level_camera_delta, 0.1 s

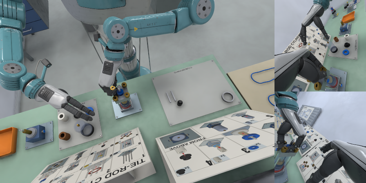R -236 465 169, 46 88 -11, 71 -44 -55, 96, tips 15 -12 123, 21 106 124, 4 106 125. L -147 506 264, 0 100 -1, 34 0 94, 8, tips 16 -33 124, 15 -60 125, 4 -52 124. Base. Camera 669, -9 90 43, 99 10 0

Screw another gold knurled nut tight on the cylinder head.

R500500500t500500500i500500500m500500500 L500500500501520500492t502474489i504523490m501505498 B500500500
